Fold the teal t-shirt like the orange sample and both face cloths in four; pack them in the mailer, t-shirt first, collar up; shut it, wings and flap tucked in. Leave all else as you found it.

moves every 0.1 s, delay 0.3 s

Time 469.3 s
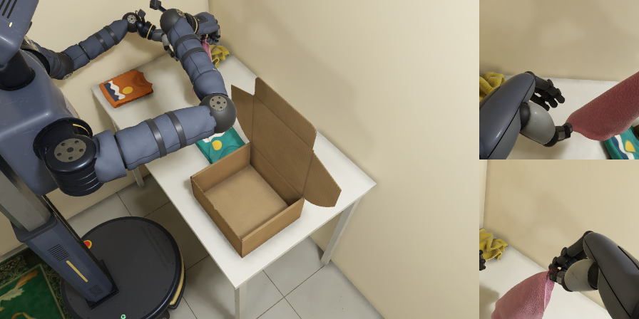C554 R470695513503594533568474569000t516541625i523553626m504550626r487547622l472549609e485671407 L444740547550553432419501441035t515478624i521429625m504428625r487428622l473426609e340726515

hold
hold
hold
hold
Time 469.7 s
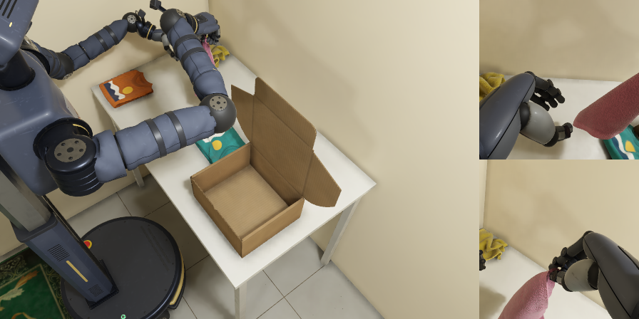C554 R470695513503594533568474569000t516541625i523553626m504550626r487547622l472549609e485671407 L444740547550553432419501441035t515478624i521429625m504428625r487428622l473426609e340726515

hold
hold
hold
hold
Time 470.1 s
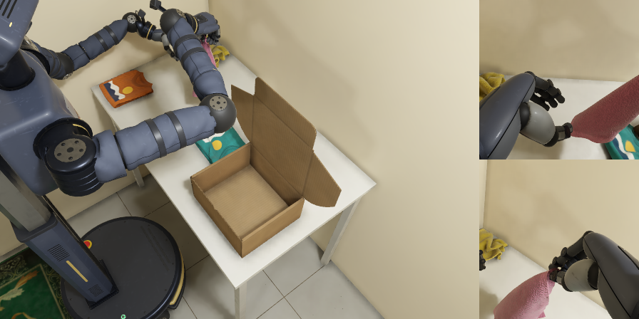C554 R470695513503594533568474569000t516541625i523553626m504550626r487547622l472549609e485671407 L444740547550553432419501441035t515478624i521429625m504428625r487428622l473426609e340726515

hold
hold
hold
hold
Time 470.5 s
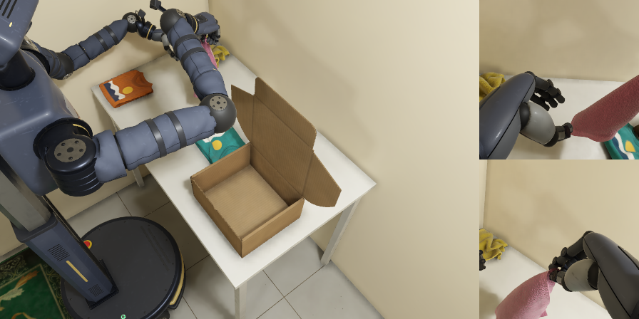C554 R470695513503594533568474569000t516541625i523553626m504550626r487547622l472549609e485671407 L444740547550553432419501441035t515478624i521429625m504428625r487428622l473426609e340726515

hold
hold
hold
hold
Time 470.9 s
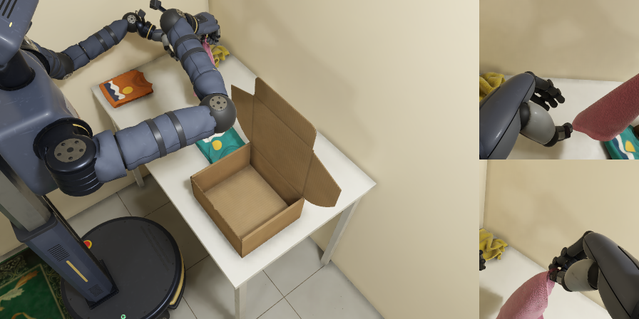C554 R470695513503594533568474569000t516541625i523553626m504550626r487547622l472549609e485671407 L444740547550553432419501441035t515478624i521429625m504428625r487428622l473426609e340726515

hold
hold
hold
hold
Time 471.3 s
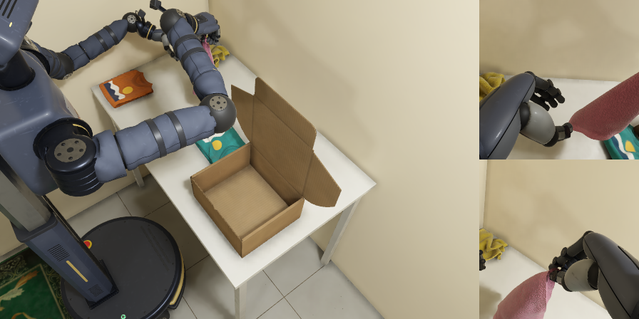C554 R470695513503594533568474569000t516541625i523553626m504550626r487547622l472549609e485671407 L444740547550553432419501441035t515478624i521429625m504428625r487428622l473426609e340726515

hold
hold
hold
hold
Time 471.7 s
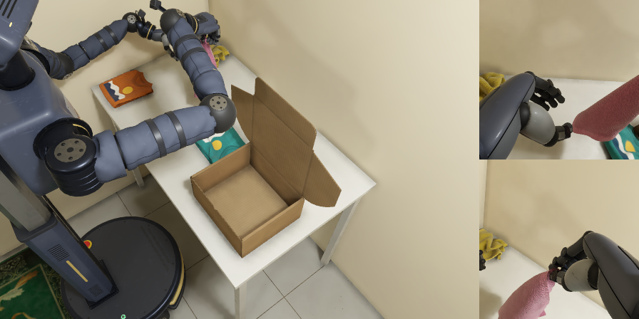C554 R470695513503594533568474569000t516541625i523553626m504550626r487547622l472549609e485671407 L444740547550553432419501441035t515478624i521429625m504428625r487428622l473426609e340726515

hold
hold
hold
hold
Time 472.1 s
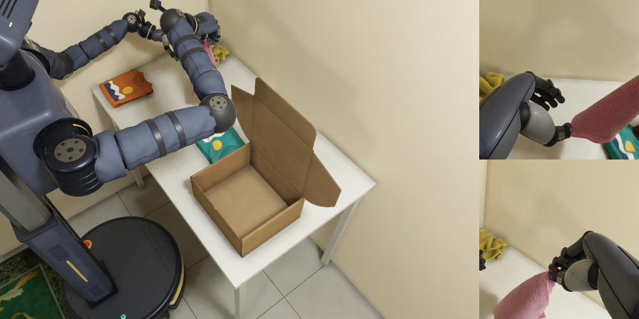C554 R470695513503594533568474569000t516541625i523553626m504550626r487547622l472549609e485671407 L444740547550553432419501441035t515478624i521429625m504428625r487428622l473426609e340726515

hold
hold
hold
hold
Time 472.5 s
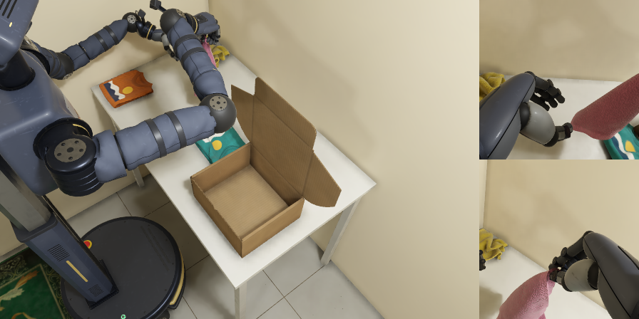C554 R470695513503594533568474569000t516541625i523553626m504550626r487547622l472549609e485671407 L444740547550553432419501441035t515478624i521429625m504428625r487428622l473426609e340726515

hold
hold
hold
hold
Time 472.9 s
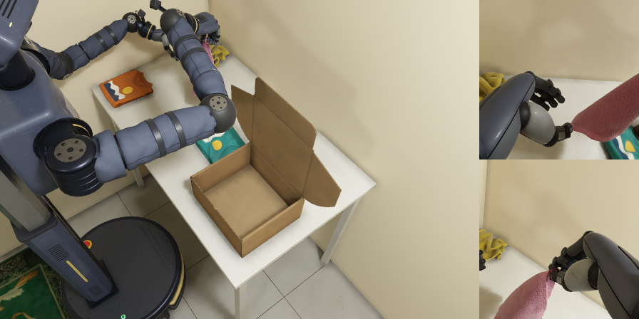C554 R470695513503594533568474569000t516541625i523553626m504550626r487547622l472549609e485671407 L444740547550553432419501441035t515478624i521429625m504428625r487428622l473426609e340726515

hold
hold
hold
hold
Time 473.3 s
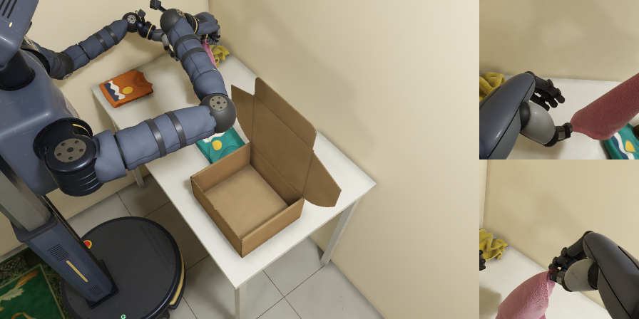C554 R470695513503594533568474569000t516541625i523553626m504550626r487547622l472549609e485671407 L444740547550553432419501441035t515478624i521429625m504428625r487428622l473426609e340726515

hold
hold
hold
hold
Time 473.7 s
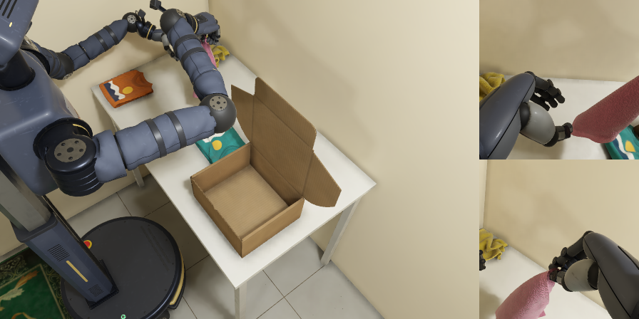C554 R470695513503594533568474569000t516541625i523553626m504550626r487547622l472549609e485671407 L444740547550553432419501441035t515478624i521429625m504428625r487428622l473426609e340726515

hold
hold
hold
hold
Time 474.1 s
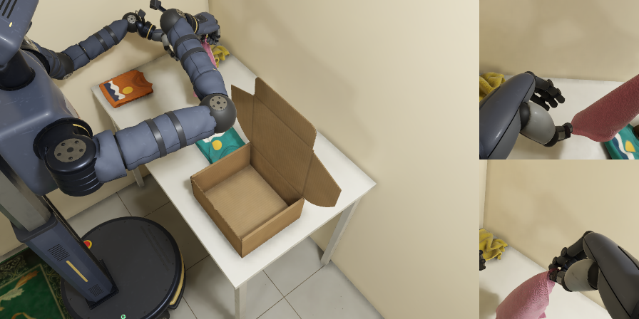C554 R470695513503594533568474569000t516541625i523553626m504550626r487547622l472549609e485671407 L444740547550553432419501441035t515478624i521429625m504428625r487428622l473426609e340726515

hold
hold
hold
hold
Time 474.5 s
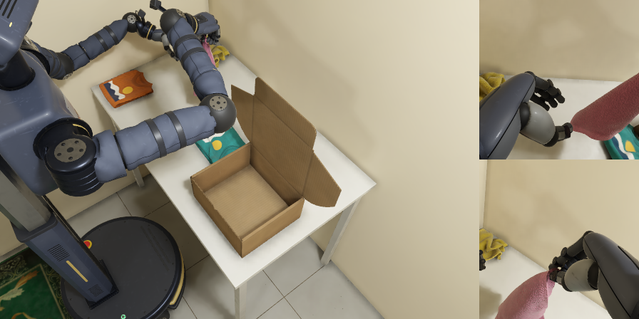C554 R470695513503594533568474569000t516541625i523553626m504550626r487547622l472549609e485671407 L444740547550553432419501441035t515478624i521429625m504428625r487428622l473426609e340726515

hold
R500499499499501499500
R501499499497502497500e498492504
R501498500496503496500
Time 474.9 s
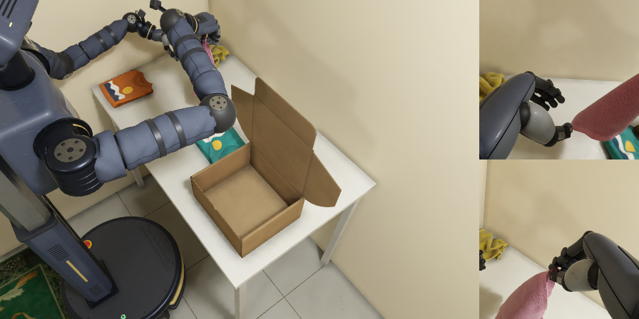C554 R470695513503594533568474569000t516541625i523553626m504550626r487547622l472549609e485671407 L444740547550553432419501441035t515478624i521429625m504428625r487428622l473426609e340726515

R501498500496503496500
R501498499496503495500
R502497498495504495500
R501497499495504495500
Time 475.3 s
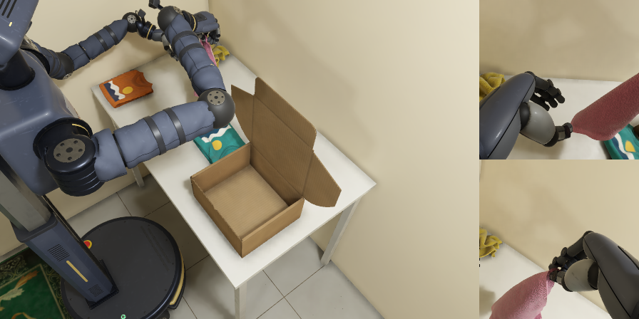C554 R471694513507595529569474568000t516541625i523553626m504550626r487547622l472549609e484668409 L444740547550553432419501441035t515478624i521429625m504428625r487428622l473426609e340726515

R501498499495504494500
R502498499494504494500
R502497499494504494500
R502497499494505493500
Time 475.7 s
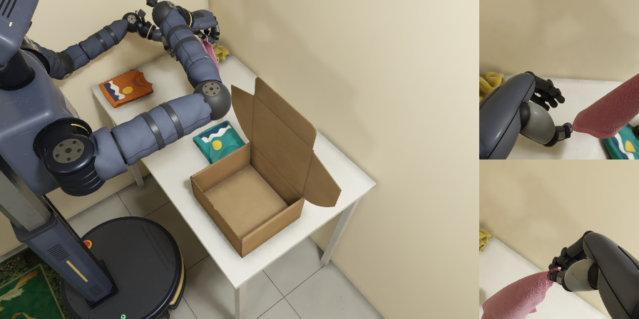C554 R472694512515596522570474566000t516541625i523553626m504550626r487547622l472549609e482665412 L444740547550553432419501441035t515478624i521429625m504428625r487428622l473426609e340726515

R502497499494505493500
R502497499494505493500
R502498499493505493500
R502497499493505493500
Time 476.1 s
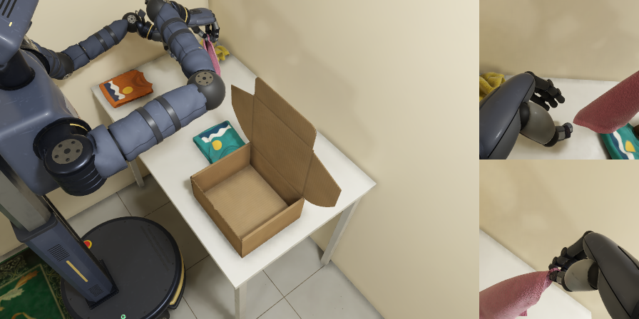C554 R473692511527596511572472563000t516541625i523553626m504550626r487547622l472549609e479661417 L444740547550553432419501441035t515478624i521429625m504428625r487428622l473426609e340726515

R502497499494504493500e490490509
R502498499494504494500
R502497499494505494500
R502498499494505494500
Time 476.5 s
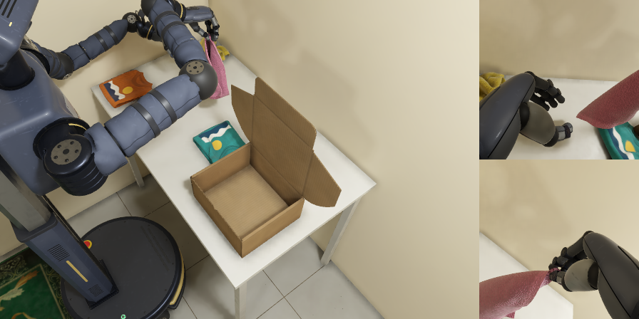C554 R475691511537593499574471561000t516541625i523553626m504550626r487547622l472549609e474658422 L444740547550553432419501441035t515478624i521429625m504428625r487428622l473426609e340726515

R502498499494504493500
R502498499494504493500
R502498499494504494500
R502498499495504495500
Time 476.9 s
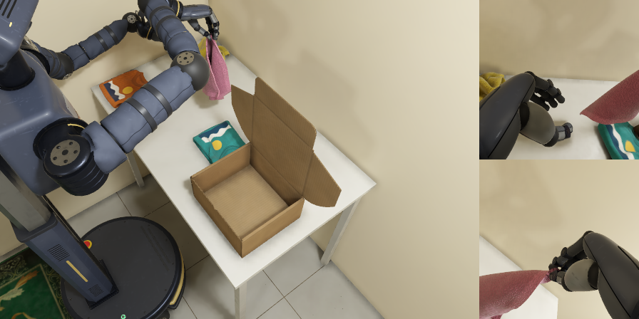C554 R476690510545588488575470559000t516542625i523553626m504550626r487547622l472549609e469655426 L444740547550553432419501441035t515478624i521429625m504428625r487428622l473426609e340726515

R502498500496504495500
R502498499496504495500
R501498499496503495500
R501499499496503496500
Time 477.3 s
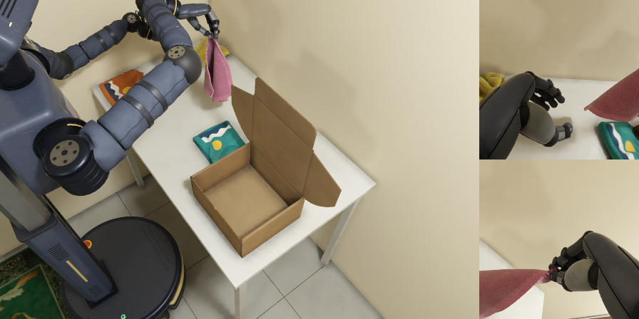C554 R477689509552583478576468557000t516542625i523553626m504550626r487547622l472549609e465654430 L444740547550553432419501441035t515478624i521429625m504428625r487428622l473426609e340726515

R501499500497502497500
R501499500498501498500
hold
R500500499
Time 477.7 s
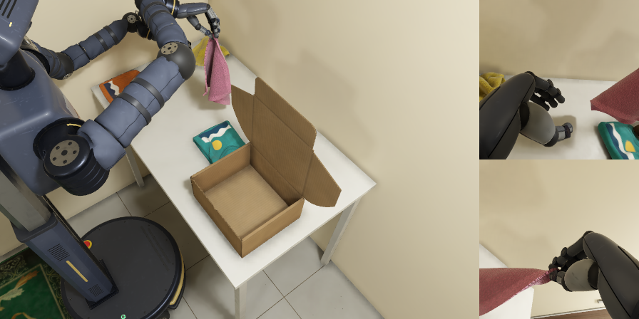C554 R478689509556578471576466555000t516542625i523553626m504550626r487547622l472549609e461654433 L444740547550553432419501441035t515478624i521429625m504428625r487428622l473426609e340726515

hold
hold
hold
hold
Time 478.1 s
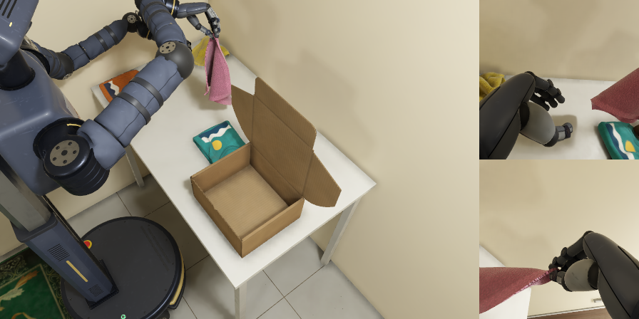C554 R478688509557577470576466555000t516542625i523553626m504550626r487547622l472549609e460654434 L444740547550553432419501441035t515478624i521429625m504428625r487428622l473426609e340726515

hold
hold
hold
hold
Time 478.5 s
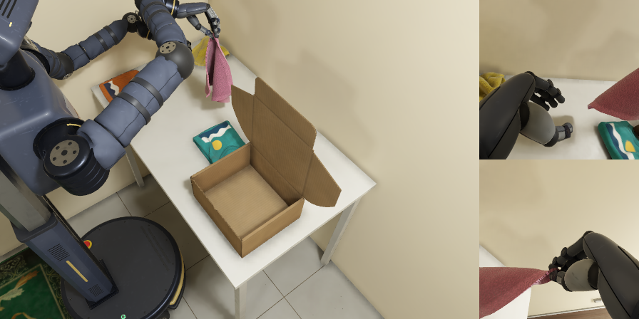C554 R478688509556577470576466555000t516542625i523553626m504550626r487547622l472549609e460654434 L444740547550553432419501441035t515478624i521429625m504428625r487428622l473426609e340726515

hold
hold
hold
hold
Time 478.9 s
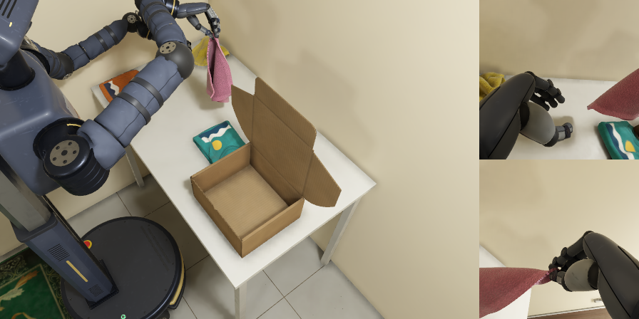C554 R478688509556577470576466555000t516542625i523553626m504550626r487547622l472549609e460654434 L444740547550553432419501441035t515478624i521429625m504428625r487428622l473426609e340726515

hold
hold
hold
hold
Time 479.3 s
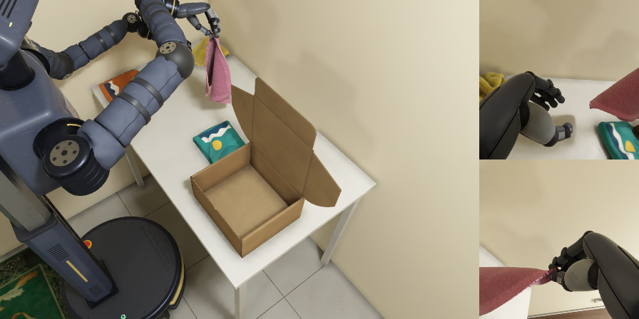C554 R478688509556577470576466555000t516542625i523553626m504550626r487547622l472549609e460654434 L444740547550553432419501441035t515478624i521429625m504428625r487428622l473426609e340726515

hold
hold
hold
hold
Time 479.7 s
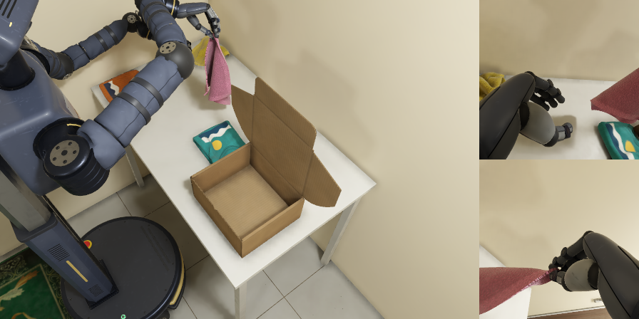C554 R478688509556577470576466555000t516542625i523553626m504550626r487547622l472549609e460654434 L444740547550553432419501441035t515478624i521429625m504428625r487428622l473426609e340726515

hold
hold
hold
hold
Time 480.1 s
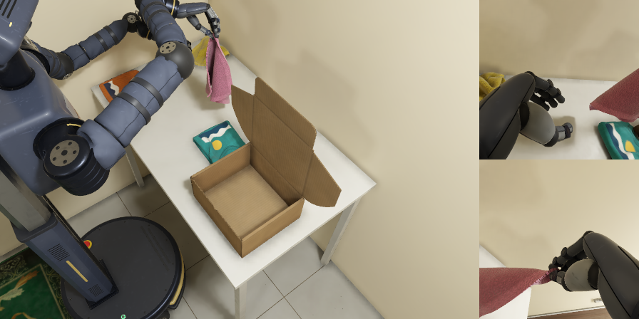C554 R478688509556577470576466555000t516542625i523553626m504550626r487547622l472549609e460654434 L444740547550553432419501441035t515478624i521429625m504428625r487428622l473426609e340726515

hold
hold
hold
hold
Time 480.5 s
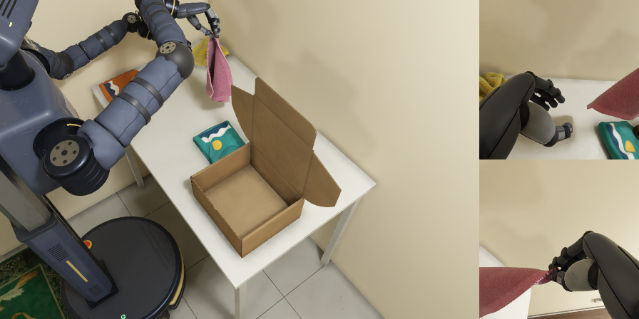C554 R478688509556577470576466555000t516542625i523553626m504550626r487547622l472549609e460654434 L444740547550553432419501441035t515478624i521429625m504428625r487428622l473426609e340726515

hold
hold
hold
hold
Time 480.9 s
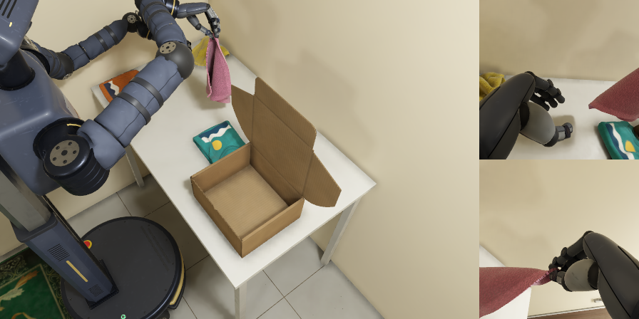C554 R478688509556577470576466555000t516542625i523553626m504550626r487547622l472549609e460654434 L444740547550553432419501441035t515478624i521429625m504428625r487428622l473426609e340726515

hold
hold
hold
hold
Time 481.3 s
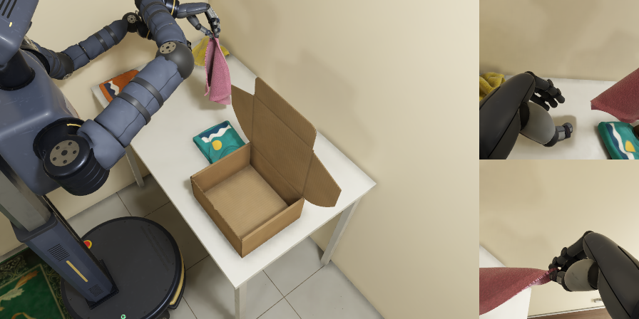C554 R478688509556577470576466555000t516542625i523553626m504550626r487547622l472549609e460654434 L444740547550553432419501441035t515478624i521429625m504428625r487428622l473426609e340726515

hold
hold
hold
hold
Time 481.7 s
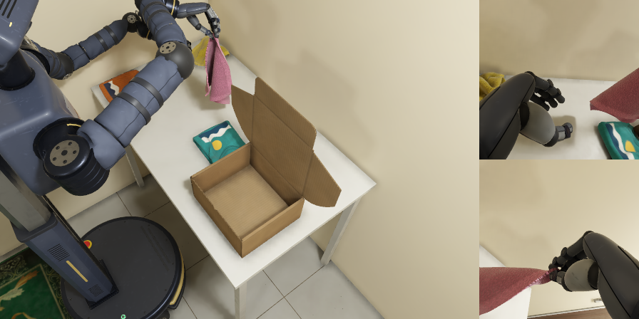C554 R478688509556577470576466555000t516542625i523553626m504550626r487547622l472549609e460654434 L444740547550553432419501441035t515478624i521429625m504428625r487428622l473426609e340726515

hold
hold
hold
hold
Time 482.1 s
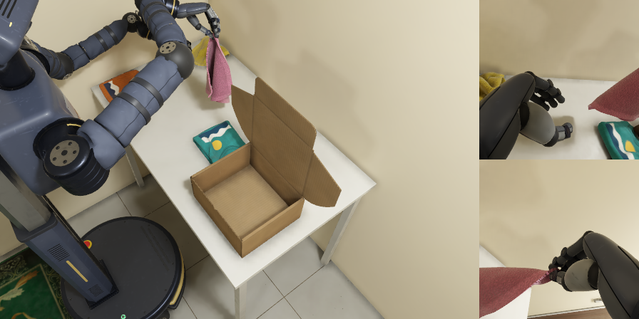C554 R478688509556577470576466555000t516542625i523553626m504550626r487547622l472549609e460654434 L444740547550553432419501441035t515478624i521429625m504428625r487428622l473426609e340726515

hold
hold
hold
hold
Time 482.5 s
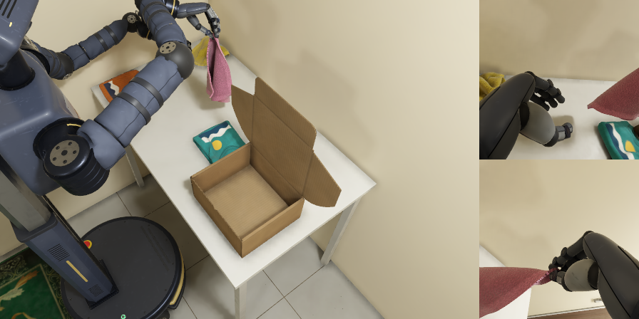C554 R478688509556577470576466555000t516542625i523553626m504550626r487547622l472549609e460654434 L444740547550553432419501441035t515478624i521429625m504428625r487428622l473426609e340726515

hold
hold
hold
hold
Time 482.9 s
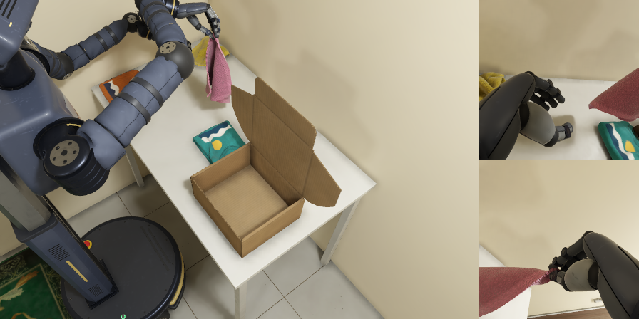C554 R478688509556577470576466555000t516542625i523553626m504550626r487547622l472549609e460654434 L444740547550553432419501441035t515478624i521429625m504428625r487428622l473426609e340726515

hold
hold
hold
hold
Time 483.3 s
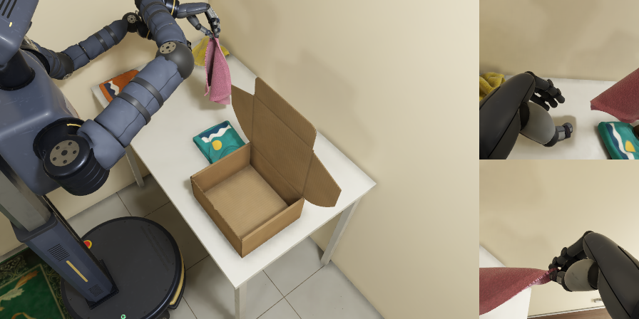C554 R478688509556577470576466555000t516542625i523553626m504550626r487547622l472549609e460654434 L444740547550553432419501441035t515478624i521429625m504428625r487428622l473426609e340726515

R503500505502499501500
R506500511503498501500t501522491i497487495
R508500514503497501500t501520492i497488495m501493496
R507500514504497502500t501519492
R507501514504496502500t501518493i497489495e500509502
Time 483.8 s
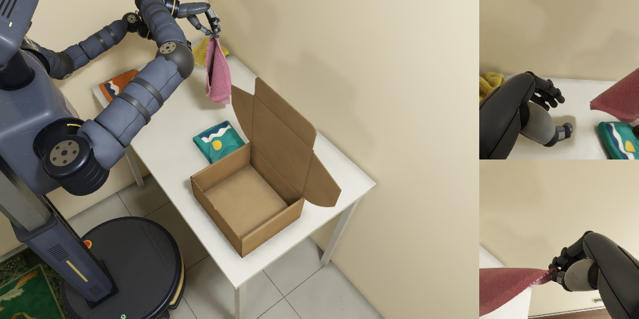C554 R478688509556577470576466555000t516542625i523553626m504550626r487547622l472549609e460654434 L444740547550553432419501441035t515478624i521429625m504428625r487428622l473426609e340726515

R507502514504496502500t501517494i497489496m501493497
R508503514505496501500t501516494
R507503515505496501500
R506504514505496502500i499489496m501494497
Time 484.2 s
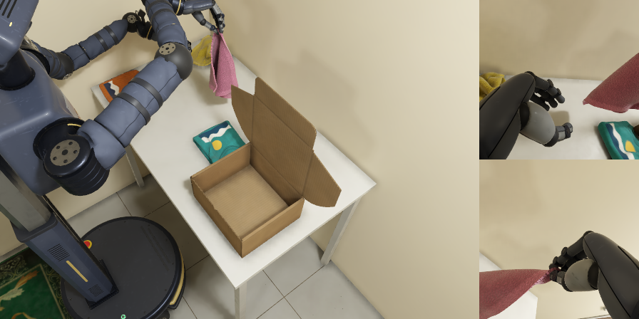C554 R481689515555580476575465556000t516542625i523554626m504550626r487547622l472549609e459656435 L444740548550553432419501441035t515478624i521429625m504428625r487428622l473426609e340726515

R506504513505496502500
R506504512506495502500t501515494
R505505512506495502500m500494497
R504507510506495502500
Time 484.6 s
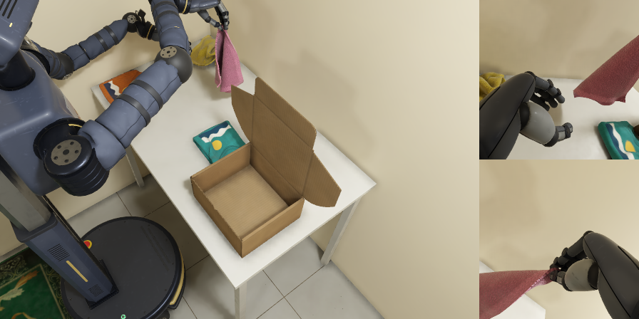C554 R484690522555582485572463558000t515542625i521554627m504549626r487547622l472549609e458659435 L444740547550553432419501441035t515478624i521429625m504428625r487428622l473426609e340726515

R503508509506495503500i498490496
R503508507506495503500
R502508506506494502500
R501510503506495502500
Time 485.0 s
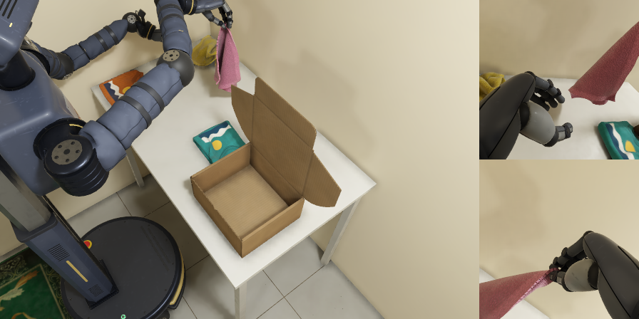C554 R487693528552585497569460560000t515541625i522554626m504549626r487547622l472549609e459661435 L444740547550553432419501441035t515478624i521429625m504428625r487428622l473426609e340726515

R500511501505496503500
R498515500503496503500
R495520499501497502500
R493525497500498502500e504511496
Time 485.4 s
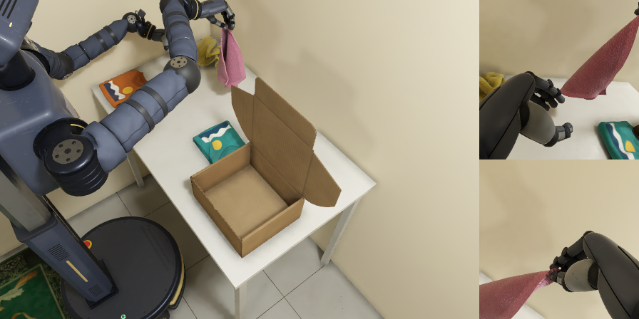C554 R487697532549587508566457562000t515542625i522554626m504549626r487547622l472549609e463664432 L444740547550553432419501441035t515478624i521429625m504428625r487428622l473426609e340726515

R492527496500498502500e504512496
R491527495500498502500e504517495
R490526494500498502500e504521494
R490524494500498502500e503520495
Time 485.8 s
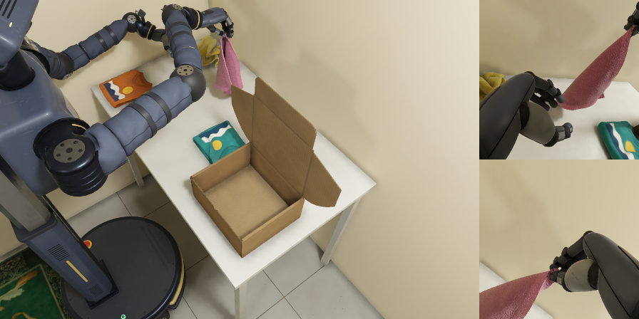C554 R485706531545588513565458564000t515542625i522554626m504549626r487547622l472549609e466669430 L444740547550553432419501441035t515478624i521429625m504428625r487428622l473426609e340726515

R490522493500497502500
R488522492500497502500
R487522491500498502500
R486522490500498503500
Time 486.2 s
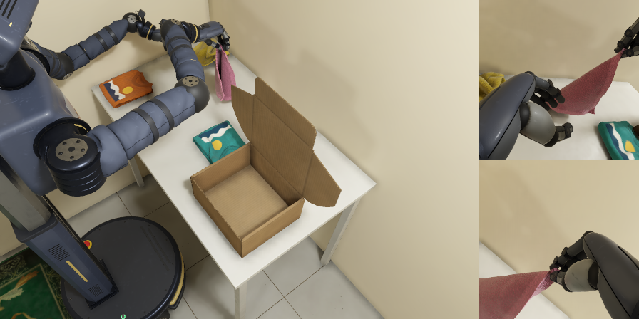C554 R482716529542590514564460566000t515542625i522554626m504549626r487547622l472549609e468677428 L444741547550553432419501441035t515478624i521429625m504428625r487428622l473426609e340726515

R486520489499497502500e503521491
R485520488499497502500
R485520488500498502500
R485520488500498502500
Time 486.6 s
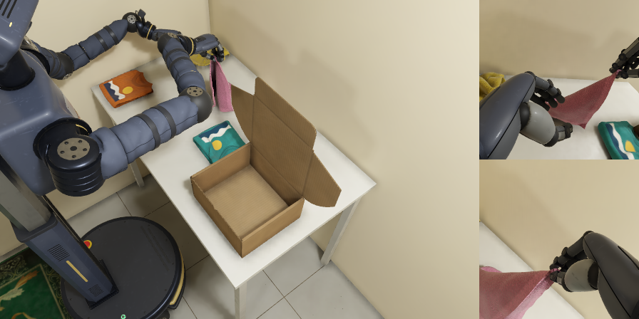C554 R476726526539591516563461568000t515542625i522554626m504549626r487547622l472549609e470683425 L444740547550553432419501441035t515478624i521429625m504428625r487428622l473426609e340726515

R485520487500498502500
R485520488500498502500e500518491
R485520488499497503500e498522490
R486519488499496503500
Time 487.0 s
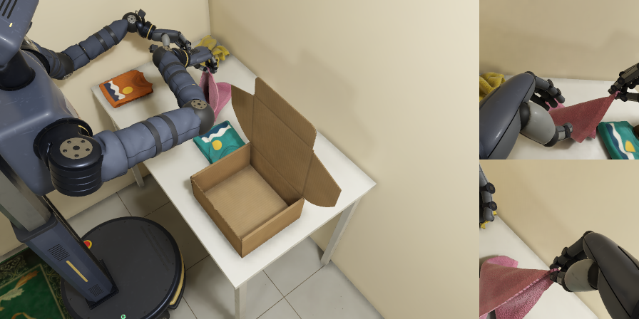C554 R469736520535592517561464571000t515542625i522554626m504549626r487547622l472549609e471691421 L444740547550553432419501441035t515478624i521429625m504428625r487428622l473426609e340726515

R486519488499496502500
R485519489499496502500
R485518489500496502500
R486518489500496502500
